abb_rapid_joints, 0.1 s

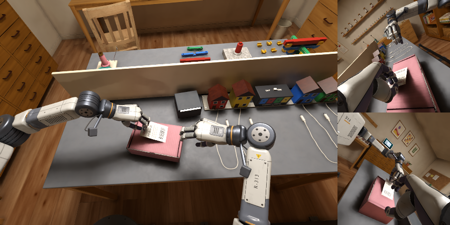R joints 77 56 -56 63 -40 94 104, 569 -314 163, 2 50 -86, -3 86 50, 51, tips 15 13 124, 23 80 125, 7 80 125, -10 40 66, -22 39 60. L joints 87 20 -77 85 91 -51 -2, 586 -102 121, 5 -25 -97, -40 88 -25, 3, tips 17 -41 118, 23 -59 122, 5 -60 121, -10 -40 63, -21 -40 56. Torso joints 529. Base. Camera 335 -335 696, 51 21 -83, 30 -95 -5
T_ROB_R: MoveAbsJ [77.1,55.5,-56.2,62.7,-40.3,94.2,104.3], vmax, fine, tool0;
T_ROB_R: g_MoveTo 51.5;
T_ROB_R: Set_thumb [15.1,13.5,124.3];
T_ROB_R: Set_index [23.4,79.8,125.0];
T_ROB_R: Set_middle [6.7,80.1,125.1];
T_ROB_R: Set_ring [-10.1,40.0,66.2];
T_ROB_R: Set_little [-21.6,38.8,59.9];
T_ROB_L: MoveAbsJ [87.1,19.6,-76.7,85.2,90.5,-50.5,-1.5], vmax, fine, tool0;
T_ROB_L: g_MoveTo 3.0;
T_ROB_L: Set_thumb [17.0,-41.4,118.4];
T_ROB_L: Set_index [22.6,-58.7,121.9];
T_ROB_L: Set_middle [5.5,-60.2,121.2];
T_ROB_L: Set_ring [-9.9,-40.4,62.5];
T_ROB_L: Set_little [-20.8,-39.5,56.0];
Set_torso [528.5];
Set_base [0.0,0.0,0.0];

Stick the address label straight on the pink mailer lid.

T_ROB_R: g_MoveTo 51.2;
T_ROB_R: Set_thumb [14.9,13.3,124.3];
T_ROB_R: Set_index [23.3,79.8,125.0];
T_ROB_R: Set_middle [6.6,80.1,125.1];
T_ROB_R: Set_ring [-10.2,40.0,65.9];
T_ROB_R: Set_little [-21.1,39.2,59.6];
T_ROB_L: MoveAbsJ [84.1,22.3,-76.1,89.3,86.2,-44.1,5.4], vmax, fine, tool0;
T_ROB_L: g_MoveTo 2.8;
T_ROB_L: Set_thumb [17.1,-41.9,118.6];
T_ROB_L: Set_index [22.5,-58.0,121.7];
T_ROB_L: Set_middle [5.4,-59.6,120.9];
T_ROB_L: Set_ring [-9.9,-40.4,59.5];
T_ROB_L: Set_little [-20.9,-39.5,54.1];
